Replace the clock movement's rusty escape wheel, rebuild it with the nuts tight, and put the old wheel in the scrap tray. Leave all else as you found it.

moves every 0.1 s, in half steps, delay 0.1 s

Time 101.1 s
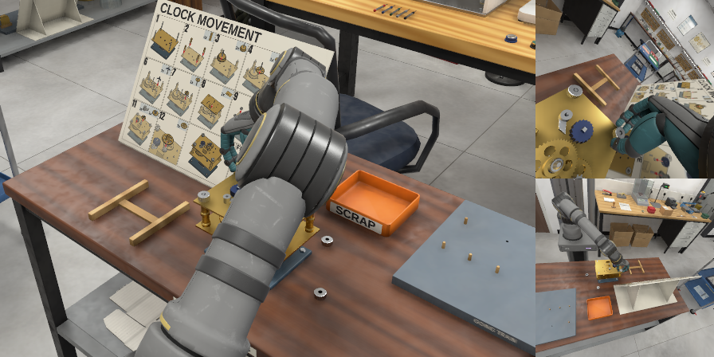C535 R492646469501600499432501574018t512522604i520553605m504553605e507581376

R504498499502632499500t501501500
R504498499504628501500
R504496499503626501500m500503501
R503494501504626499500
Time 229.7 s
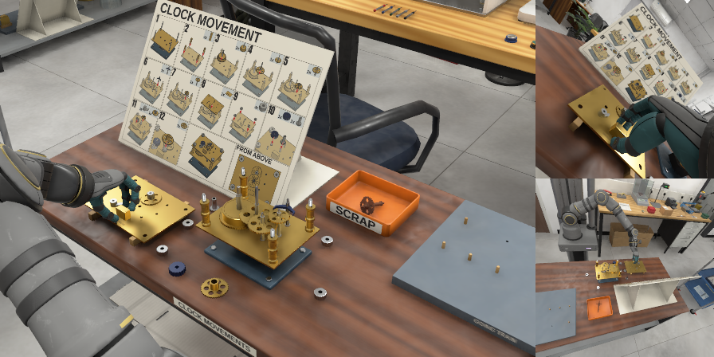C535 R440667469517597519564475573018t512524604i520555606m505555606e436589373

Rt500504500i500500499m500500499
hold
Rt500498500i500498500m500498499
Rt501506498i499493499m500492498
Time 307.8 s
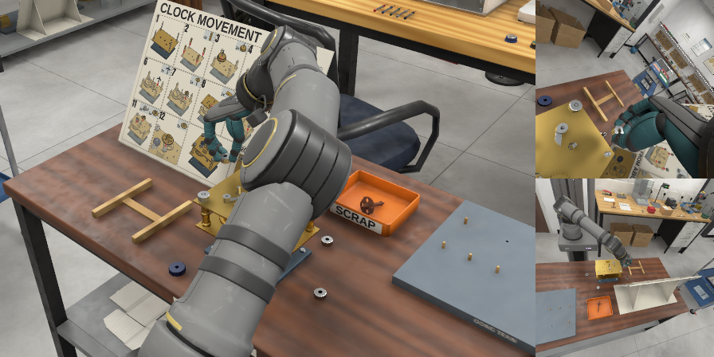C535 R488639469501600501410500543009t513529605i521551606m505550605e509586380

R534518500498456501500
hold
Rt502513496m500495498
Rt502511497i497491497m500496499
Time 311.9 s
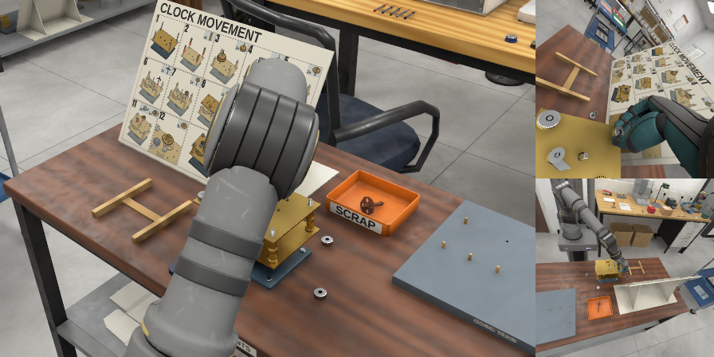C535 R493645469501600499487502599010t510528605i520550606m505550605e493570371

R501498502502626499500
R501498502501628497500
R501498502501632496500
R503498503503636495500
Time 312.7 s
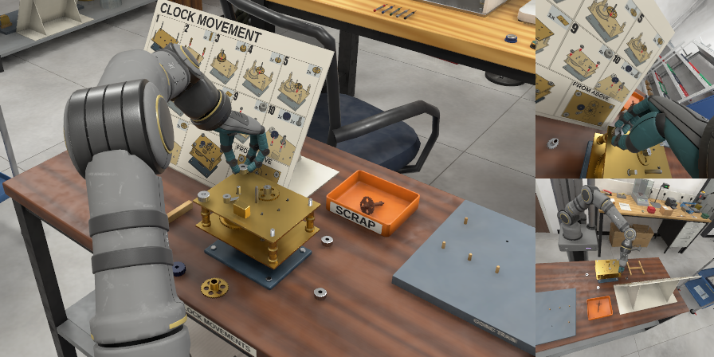C535 R493645469499600500597501526010t511526605i520549606m505550605e468579383

R500498500499584498500
Rt505514496i499494498m500496498
R499500498499516498500t503505499i500498499m500498499
R499502496500500500500t501499500i500501500m500500499
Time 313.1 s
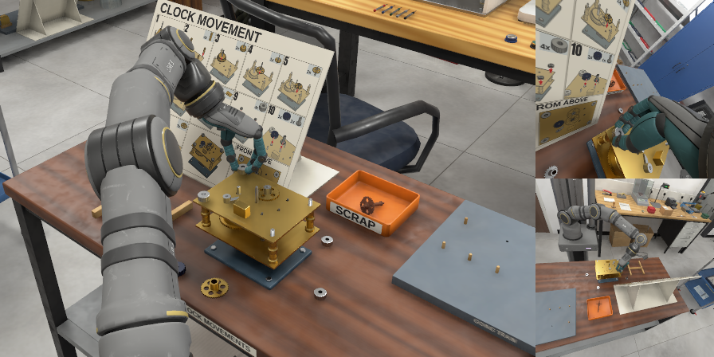C535 R493645469500600500596500472010t510527605i520549606m505550605e468595395

R501502496498464501500t501498500m500501500
R501502496498422501500t501498500i499502500m500502500
R499500496498388501500t501498500i499502500m500503500
R498500494500370500500t500496500i500506500m500505500
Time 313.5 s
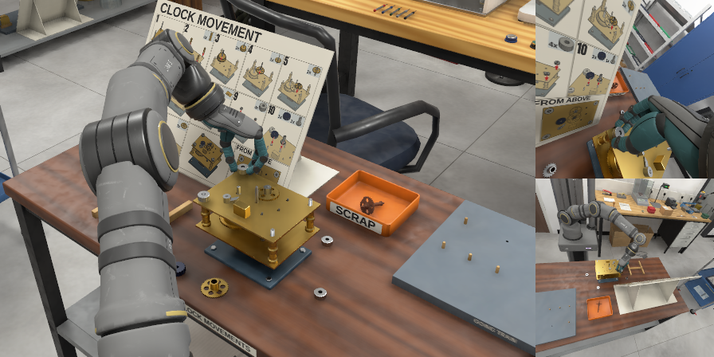C535 R493645469500600500599500488015t510524605i520551606m505552605e467589391

R499500496500364500500t501496499
R499500496500360500500t502498499
R499500496500364500500t502500499
R499498498500368500500t501501500
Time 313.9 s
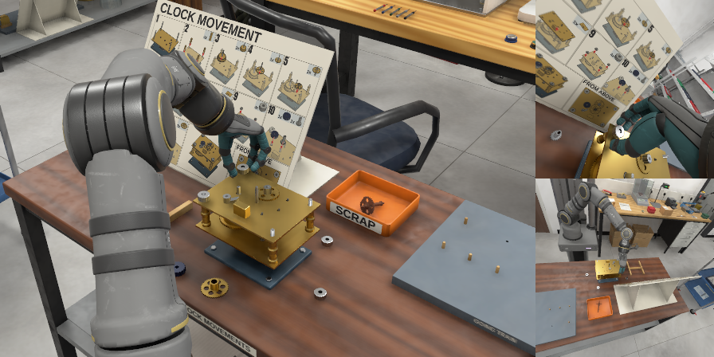C535 R493646469499600500580501560023t511520605i520556606m505556605e471573377

R501498497500372500500
R504498501502376499500t500501500
R504498501503376501500i500498499
R503496501501370502500
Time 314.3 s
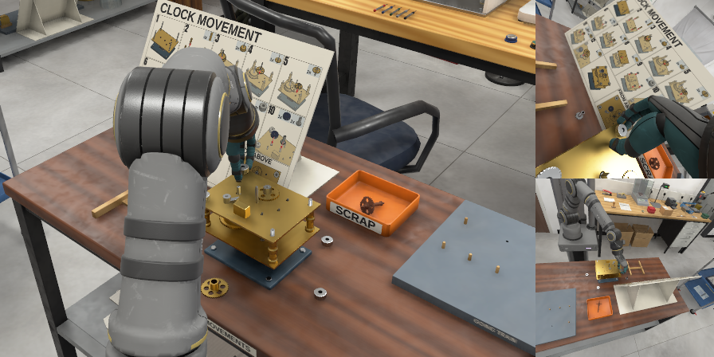C535 R492646468501600498517502599024t512521604i520558606m505557605e485568371

R505494503501364504500
R505492503502360506500m500500501
R507492502502362506500
R507494502502366506500
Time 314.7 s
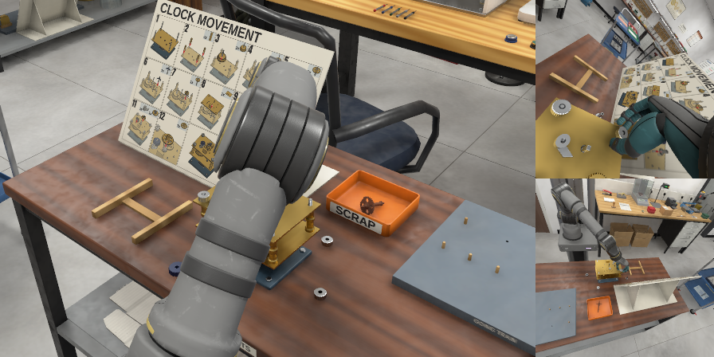C535 R492646469502600499444502583022t513522604i520556605m505557605e506578374

R506498500499376504500t500502500i500498500m500497500
R506502498499412503500t500504500i500496500m500494499
Rt500504500i500496500
R504502494t500502500i500496500m500495500
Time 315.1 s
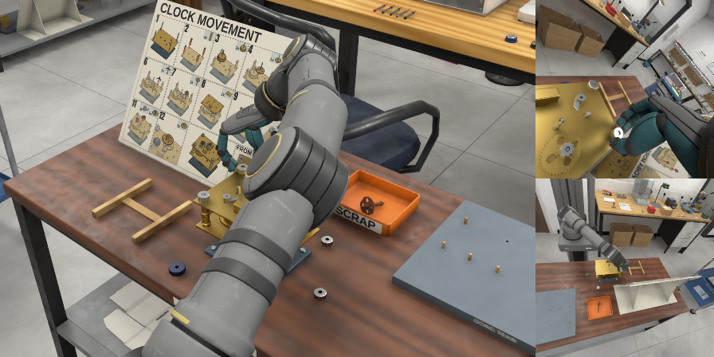C535 R492645469501600501403500526018t513523604i520554605m505554605e509596388

Rt500498500i500496500m500496500
Ri500495500m500501500
Ri500497500
Rt501506499i499499499m500497499
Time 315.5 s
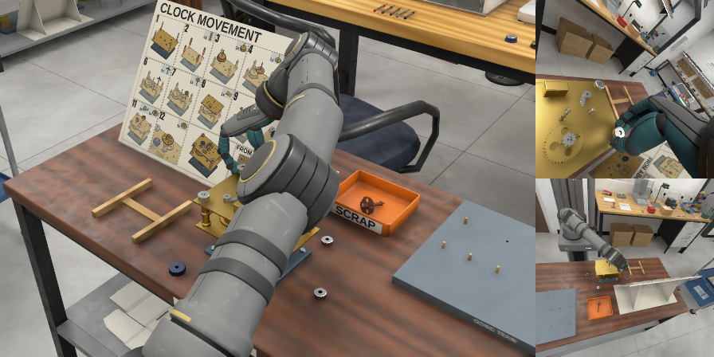C535 R492645469500600500402500519015t512523604i520550605m505551606e508599389

Rt501511497i499497498m500493498
Rt501514496i499495497m500492497
Rt501510497i499495498
Rt501507498i499497499m499494498
Rt501508498
Rt500507498
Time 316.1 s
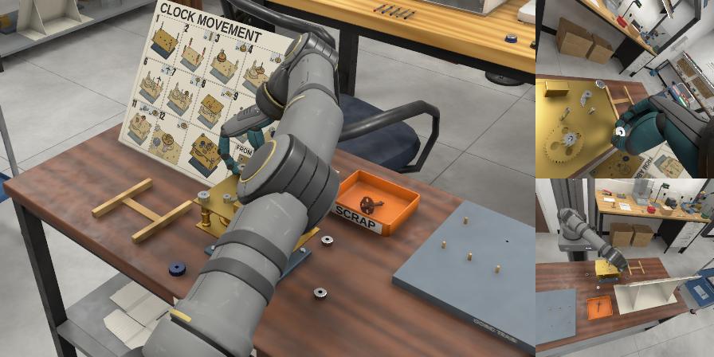C535 R493646469500600500402500519011t513526604i520550605m505551605e508599389

hold
hold
R502498499500540500500
R502498499500582500500
R501498497500616500500
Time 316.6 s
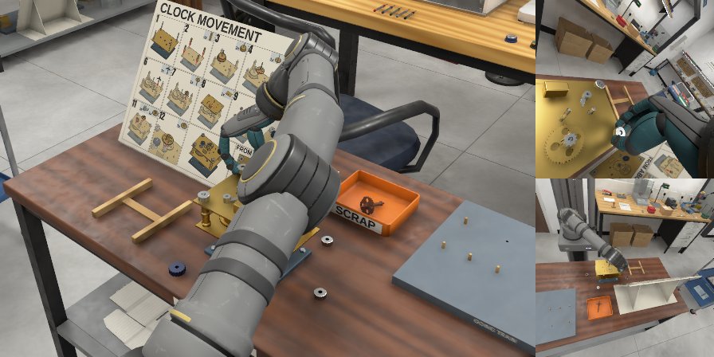C535 R493646469500600500403500523011t513526604i520550605m505550605e509597388

R501500497503632501500t500509498i499496499
R501500496502638499500t501510497i499495498m500494497
R501502496502640499500t501512497m500493497
R503500495502634499500
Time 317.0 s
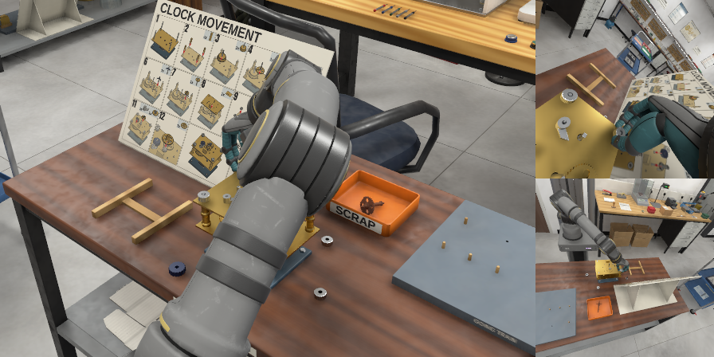C535 R492646469501600499442501581011t512526604i519549605m504550605e507579374

R503498497503628501500
R501498497503624501500t502510497i499494498m500492496
R501498497502624499500
R501496497504628499500
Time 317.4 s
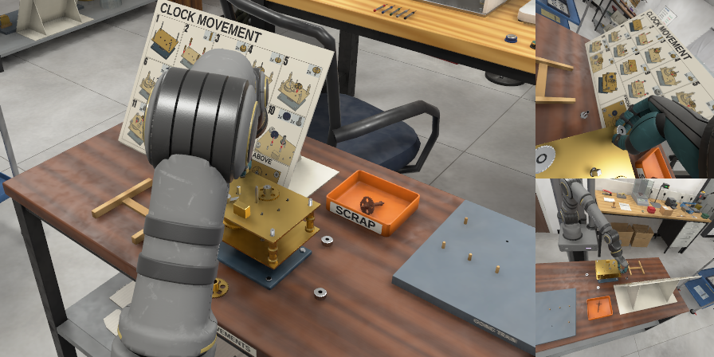C535 R492646469499600498523502597010t513528604i520551605m504551605e482569371

R502496499503634497500
R504496499503638495500
R504496499501640496500
R502496499501638496500
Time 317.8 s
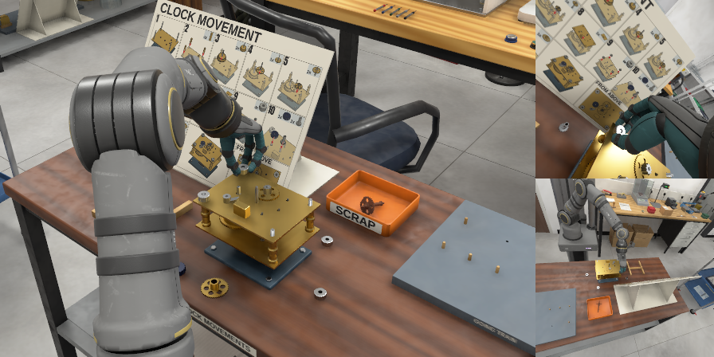C535 R492646469498600499578502562010t514528604i520551605m504550605e471572376

R501496497501630496500
R501496497501618497500
R501498497499582498500t499511497m501494498
Rt499508498i499495499m500496499
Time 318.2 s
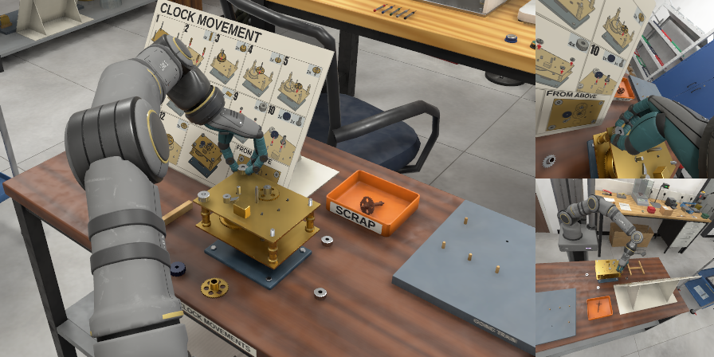C535 R493646469500600500599500489010t514527604i520550605m504549605e466589391

R501498496500514500500t500503499i500499499m500498499
R499498498500496500500t501500500i500501500m499500500
R501498497500460500500t501499500i500502500m500501500
R501498497500422500500t500498500i500502500m500502500
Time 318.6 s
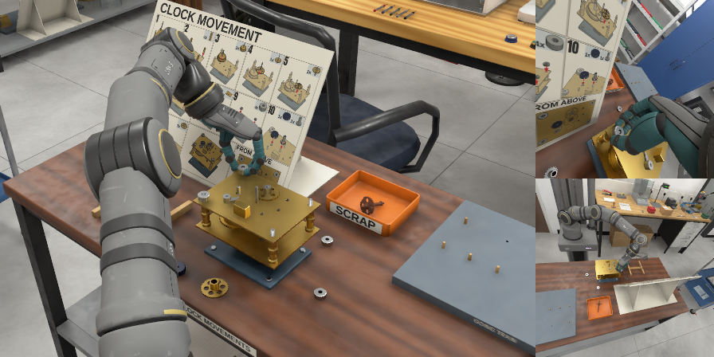C535 R493646469500600500596500471012t514526604i521551605m505549605e467595395

R501498497501390502500t500498500i500503500m500503500e502386415
R499500496499372503500t500498500m500503500
R499500496498364501500
R497500497500360500500
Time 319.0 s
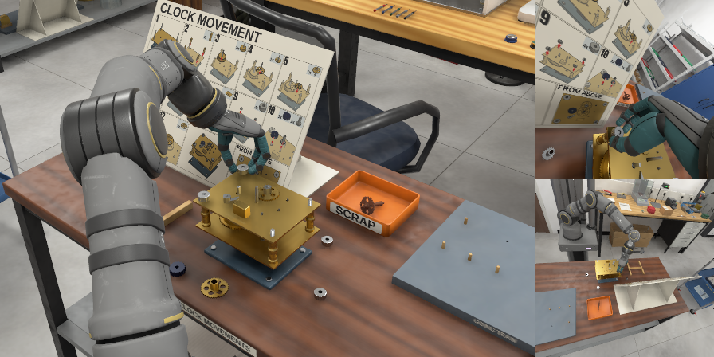C535 R493646469500600499594501533018t514523604i520554605m504553605e468576380

R497500497501362502500t499500500i500501500m500503500
R499500498501366502500
R502498499503372501500
R504498501503376501500
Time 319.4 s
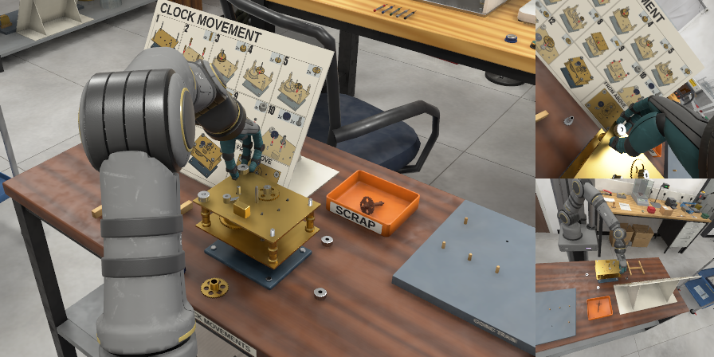C535 R492646468500600498550502586020t514523604i520556605m504555605e477569373

R504498501503376501500
R503496501503372501500m501500500
R501496502501366504500i500501501
R503494503502362506500
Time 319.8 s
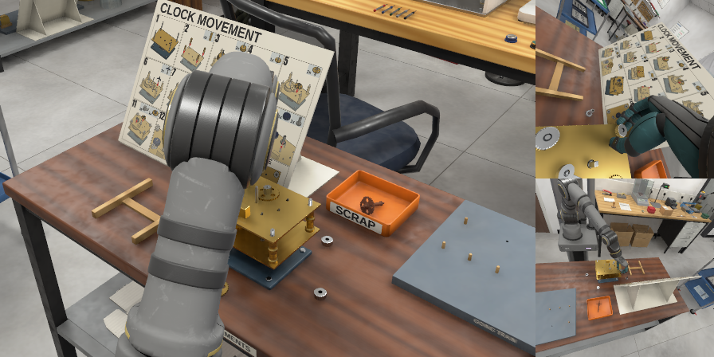C535 R492646468502600498480502598020t513523604i520555605m504556605e496571371

R505494503502360506500
R507494502502364506500
R506498500501376504500t499503500i500496500m500498500
R506500498499414503500t499505500i500494499m500496500
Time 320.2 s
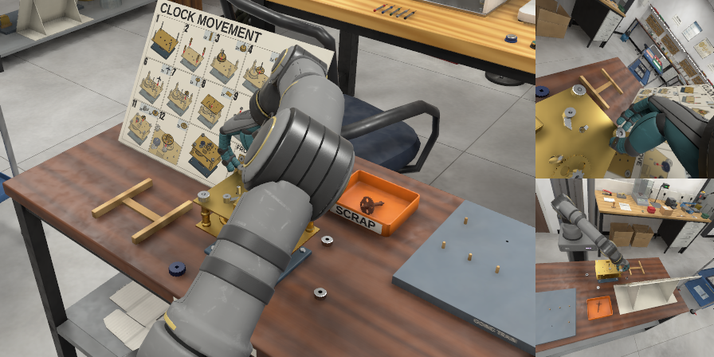C535 R492645469501600500411501546021t513523604i520556606m505556605e510592384

R505502496499454503500i500493499m500495500
Rt500501500i500494500m500495500
Rt500499500m500500501
Rt501504499i499500499m500499499
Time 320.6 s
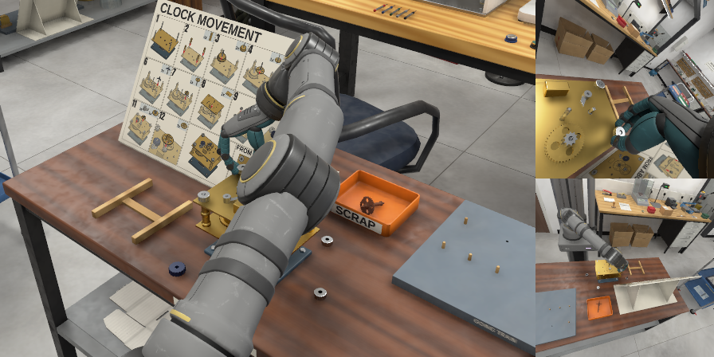C535 R493645469500600500402500519013t512526605i521550605m505552606e508599389

Rt501510497i499498498m500496498
Rt501513496i499496498m500494497
Rt501509498i499496499m500495498
R500498500500522500500
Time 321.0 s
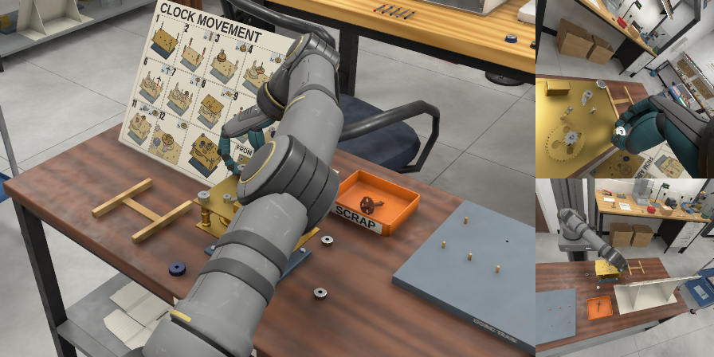C535 R493646469500600500402500518011t513528604i520550605m505552605e508599390

R499498498500562500500
R499498498500600500500
R501498497502624499500
R501500497502634499500t500510497
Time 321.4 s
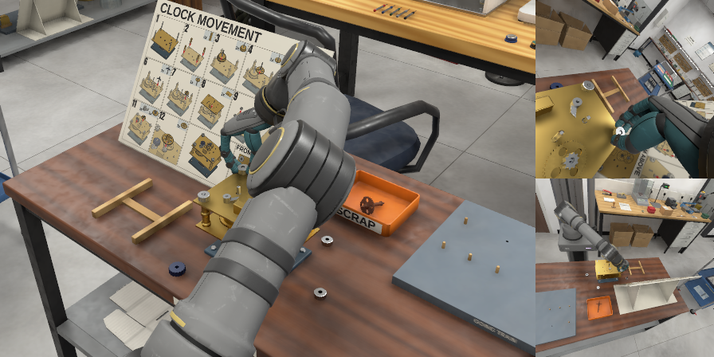C535 R493646469500600499421501561011t513527605i520549605m506552605e510586379

R501500497502638499500t501512496i499496498m499495498
R501500497502636499500t501513495i499495498m499494497
R501500497502630499500t502512496
R501498497502624499500m500493497
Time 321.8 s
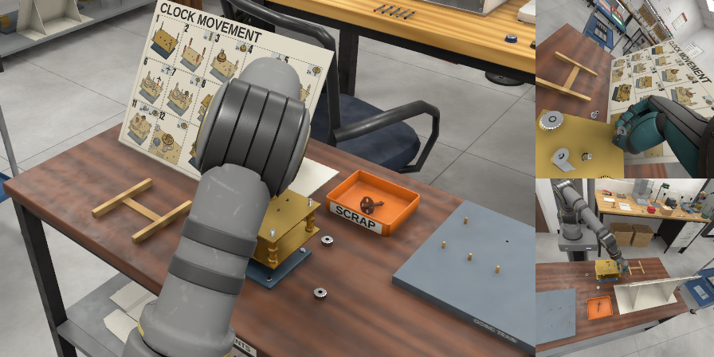C535 R492646469501600499479502598010t511529604i520550605m505552605e500573371

R502496499503624501500
R504496499502624499500
R504496499501630497500
R504496499501634496500
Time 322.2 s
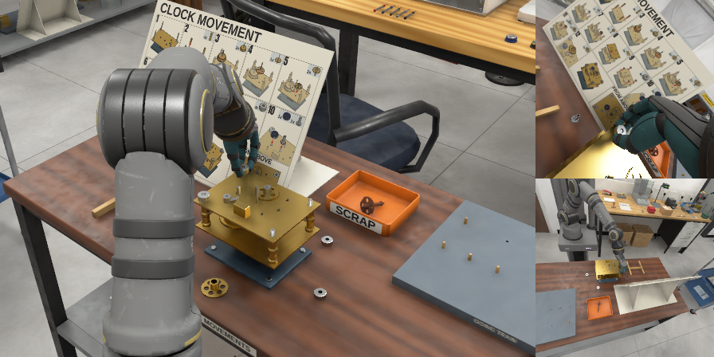C535 R492646469498600499548502587010t512529604i520551605m505553605e479569372

R504494499500638494500
R504494499500640494500
R504496499501636496500
R504496499501628496500i498492497m500495498
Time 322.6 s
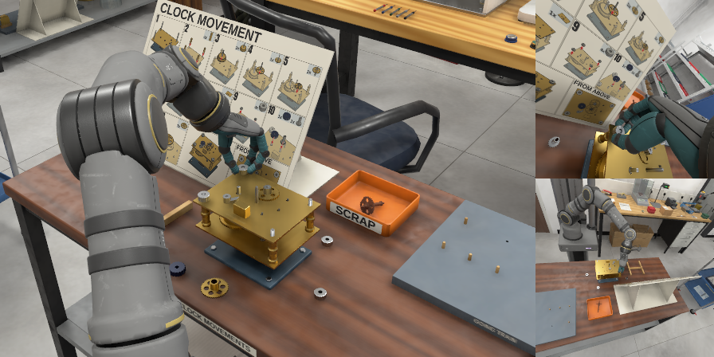C535 R492646469499600500597501526010t513528604i521551605m505551604e467577381

R501496497499602498500
R501498496499562498500
Rt500506498i499497499m500498499
Rt501500500i500501500m500500499
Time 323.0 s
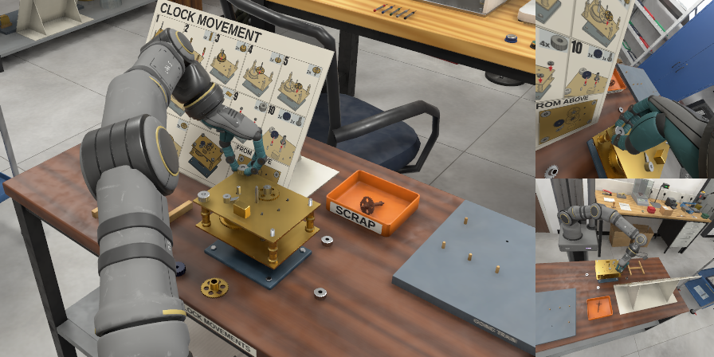C535 R493646469500600500596500472010t513527604i520550605m505550604e466594394

R501496497498480501500t500499500i500501500m500501500
R501498497498440501500t500499500i500502500m500502500
R499498498498402501500t500499500i500502500m500503501
R499498496500378500500t500498499i500503500m500504500
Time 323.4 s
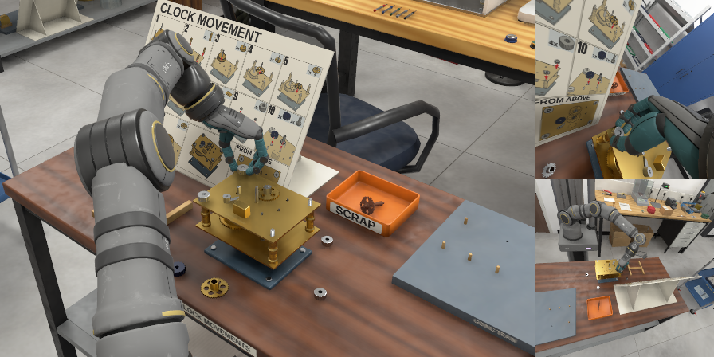C535 R493646469500600500600500496016t514524605i520552605m505552604e465587390

R499500496500366500500
R497500497501360502500
R497500497501360502500i500502500
R497498499501364502500t499500501m500501501
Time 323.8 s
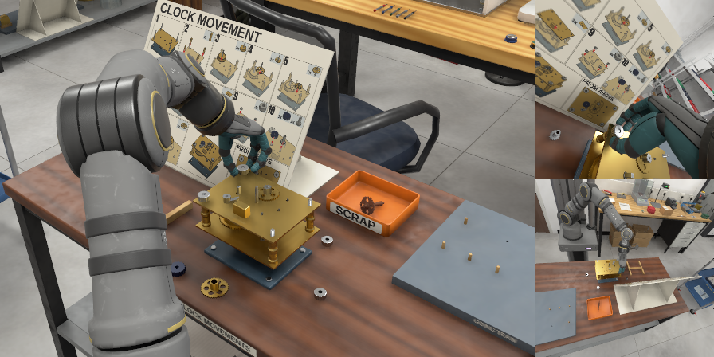C535 R493646469500600499580501560019t513523604i520554605m505555604e468574378

R499498498500368500500
R500498500502372499500
R502498499502374499500
R503498501503372501500e636532499
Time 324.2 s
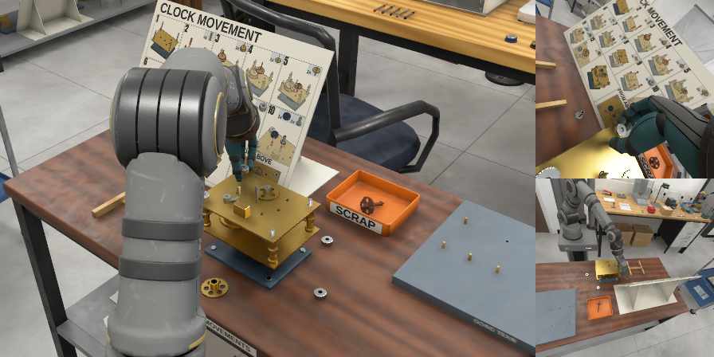C535 R492646468500600498517502598022t513523605i521559605m505556605e482569371

R501496502503366503500i499498500
R503494503504362505500t499499500m501500500
R503494503504360505500
R505494503504362505500
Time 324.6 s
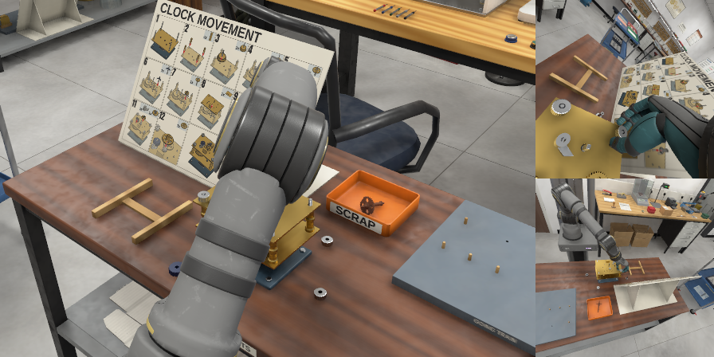C535 R492646468501600498444502583020t513523605i520556605m505556605e503576373

R504496501503366503500i500501500
R504498499501392504500t500505500i500495500m500496500
R504500499501434502500
Rt500505500m500496500
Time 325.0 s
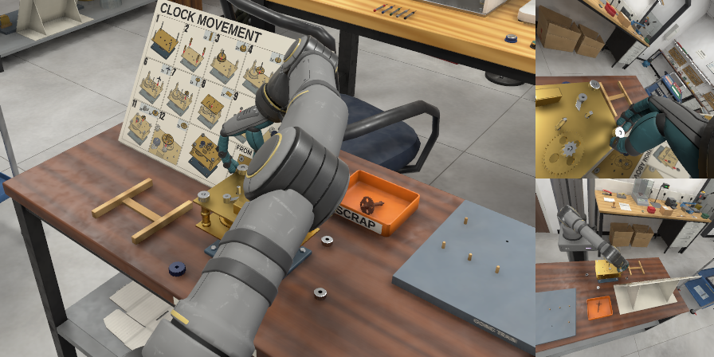C535 R493645469500600500403500526017t513524605i520554605m506554605e510594386

R501500497500490500500t500501500i500495500
Ri500495500m500501500
Rt500504499i500499500m500499500
Rt501510497i499498498m500496498
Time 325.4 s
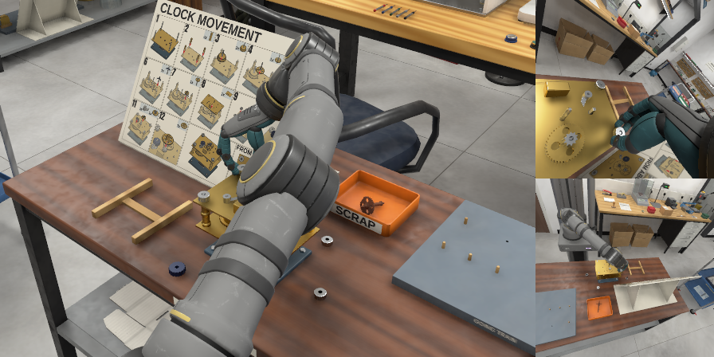C535 R493646469500600500402500519013t513526605i520550606m506553605e508599390

Rt501512497i499497498m500494498
R502498499500508500500t501510497
R500498500500542500500
R500498500500580500500
R499498498502612499500m499495498
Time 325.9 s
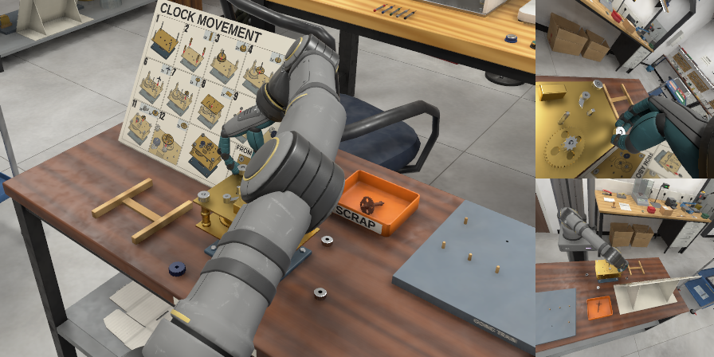C535 R493646469500600499407501537011t513527604i520550605m506552605e510593385

R501498497502630499500
R501500497502636499500t500512496i499496499m499494498
R501502497502638499500t501514496i499495499
R501500497502634499500i499495498m500493497
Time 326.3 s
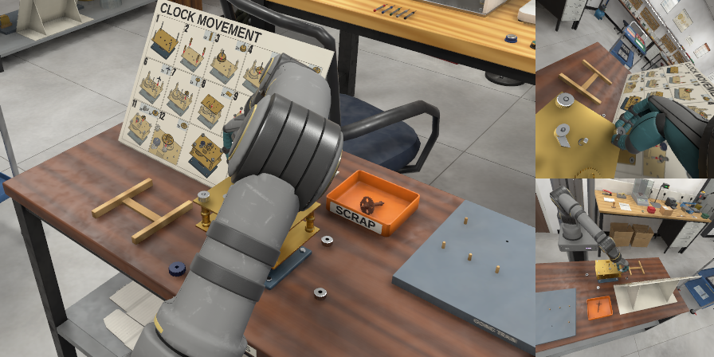C535 R492646469501600499451501587011t513528604i520550605m505552605e507579374

R503500497502628499500i499494498
R501498497503624501500t502512496m500492497
R502498499502624499500
R502496499502626499500
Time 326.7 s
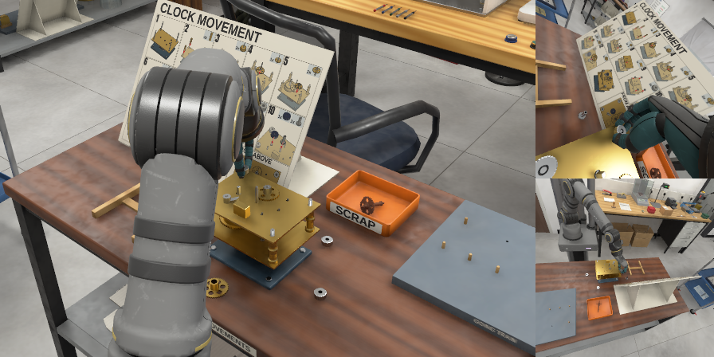C535 R492646469498600499532502595010t512530604i520551605m505553605e481568371

R504496501501632496500
R504496501501636496500
R504496499500638494500
R504496499501638496500
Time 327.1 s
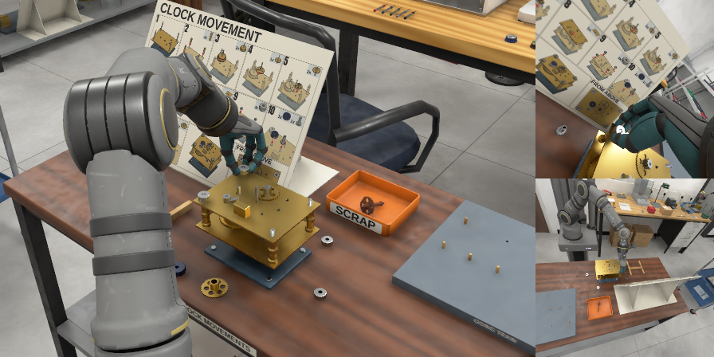C535 R492646469498600499584502554010t514529604i520551605m505552605e471572376

R504496499501632496500
R503496497499620498500
R501498497499582498500
Rt500510497i499495498m500496498
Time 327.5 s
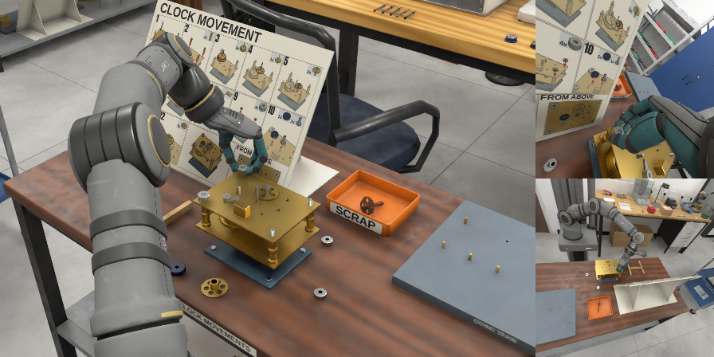C535 R493646469500600500598500481010t514527605i520550605m505551605e465589391

R501498496t500504499i500498499m500499499
R501498497500496500500t500499500i500501500m500501500
R501498497500460500500t500499500i500502500m500502500
R501498497498422501500t500499500i500502500m500503500
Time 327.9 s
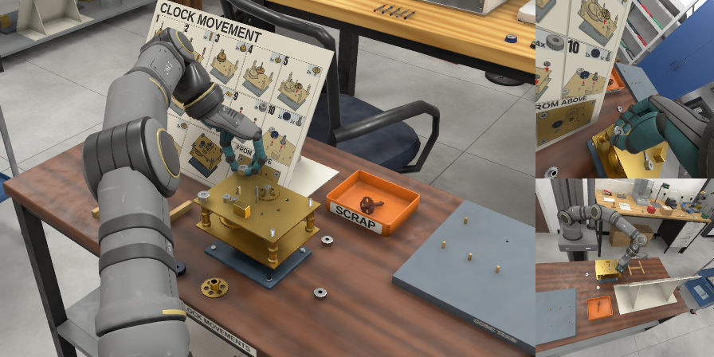C535 R493646469500600500596500472013t514525605i521551605m505551605e467595395

R499498498498390501500t500499500i500503500m500503500
R499500496498372501500t500497499i500504500m500503500
R499500496501362502500t499497499
R499500496501360502500
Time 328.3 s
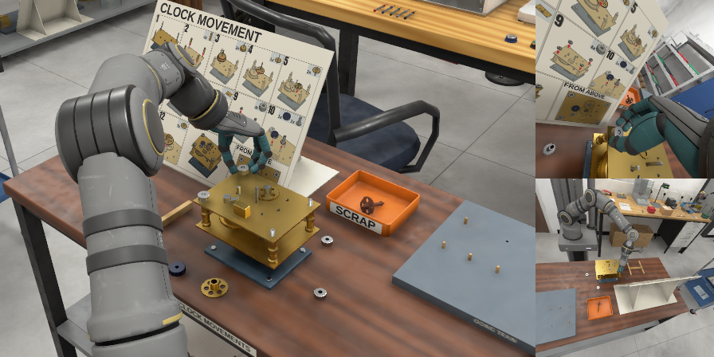C535 R493646469500600499594500533019t514523605i521554605m505555605e466580384

R497500499501362502500t499499500i500502500m500501500
R497500499501366502500t499500500
R500498500502370499500
R504498499502374499500m500501501
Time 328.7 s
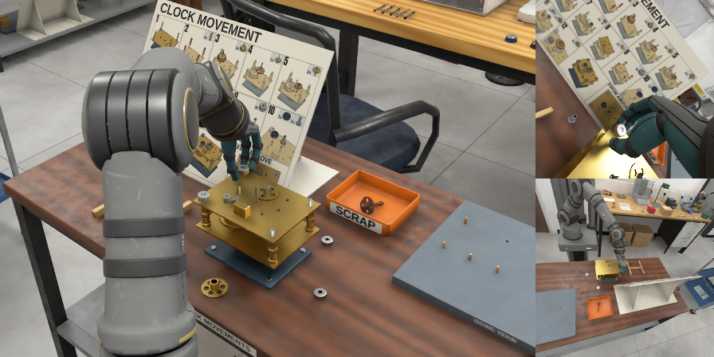C535 R492646468499600498543502590023t513521604i521558605m505556605e476569373

R503498501503376501500i499499500
R503496501503370503500t500504499i499496499m500499500
R501496504504364505500t500509498i499495499m500497499
R503494503504360505500t501513497i499494499m500495499
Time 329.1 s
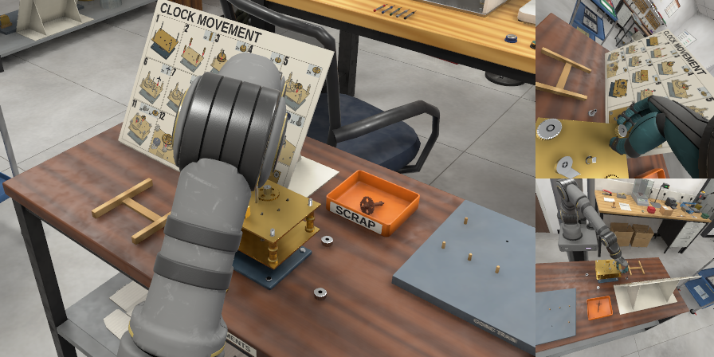C535 R492646468502600498471503596020t513523604i520556605m505555604e495571371

R503494501502362506500t500497501i500502501m501502501
R504492501501366504500t499494502i501503501
R505496503501376504500i501500501m501502501
R504500501501414502500t499498500i500495500
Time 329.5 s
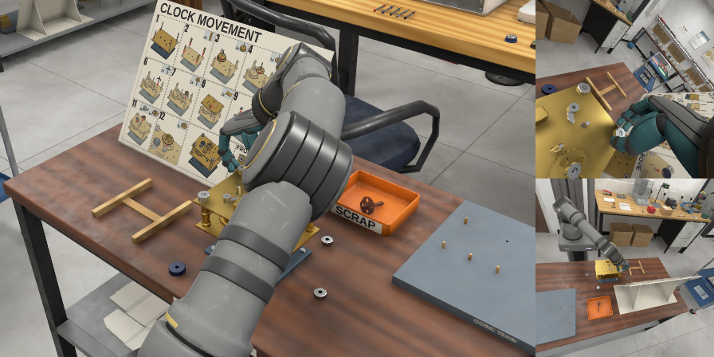C535 R492645469501600500411501546020t513523604i520556605m505556605e510587380

R503502497501454502500i500494500
Ri500494500
Ri500494500
Ri500494500
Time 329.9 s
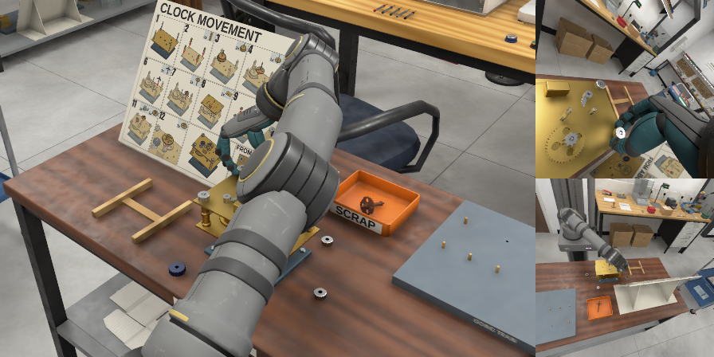C535 R493646469500600500402500519017t513522604i520549606m506556605e508598389

Rt500503500i499497499m499498500
Rt501508499i499496498m499496499
Rt501512497i498494497m499494498
Rt501509497
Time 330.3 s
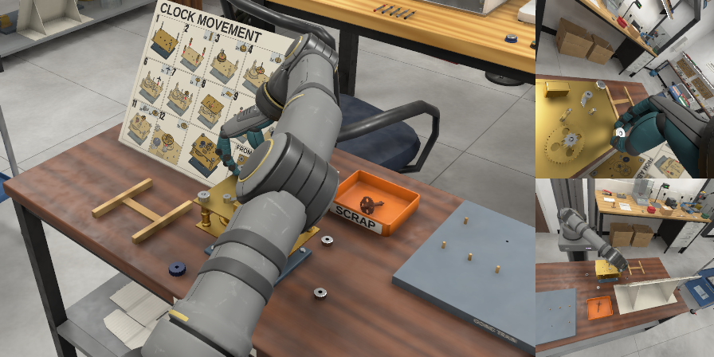C535 R493646469500600500402500519012t513526604i520548606m505553605e508598389

Rt500502499i499497498m500500499
Rt500502499i499496498m500499499
Rt500504499i499495498
Rt500505499
Rt500507498i499494498m500498499
Rt500508498m500497499
Rt500509498i498493498m500496499
hold
R503498501500506500500t500510497i498491497m500495499
R503498501500540500500
R503498501500580500500
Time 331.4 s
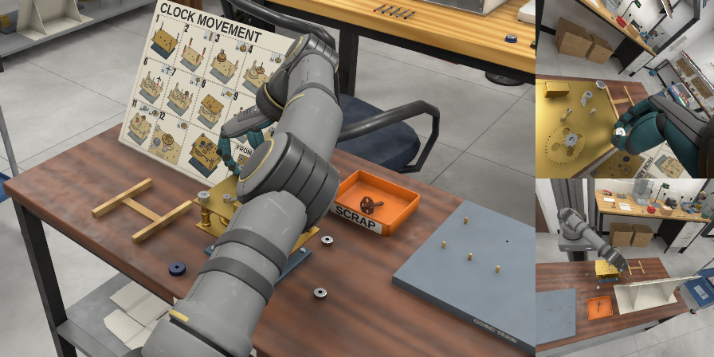C535 R493646469500600500402500521011t513527604i520548606m505552604e508598389

R502498499500614500500
R501500497500630500500
R503500497500638500500
R503502497502638499500
